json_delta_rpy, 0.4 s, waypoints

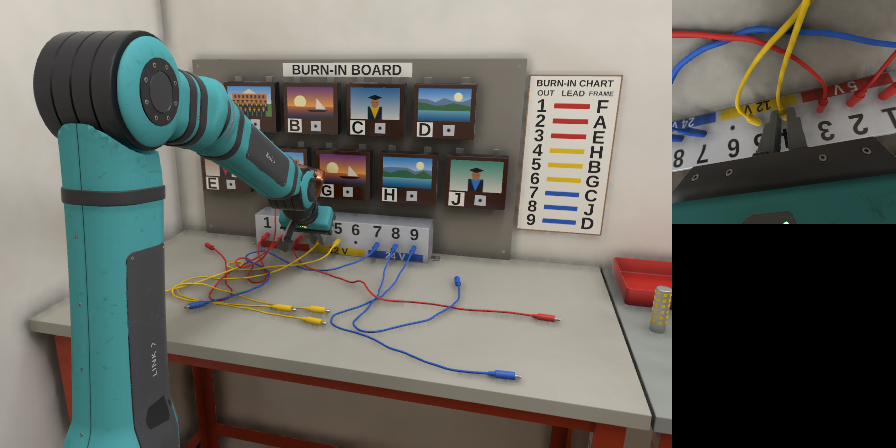R 780 108 845, 70 10 -70, -14 99 1, 10. Camera -326 -465 1277, 86 41 -30, 43 -90 -1

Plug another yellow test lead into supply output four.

{"arm": {"position": {"x": -1.5, "y": -0.1, "z": -0.4}, "grip": 0.21}}
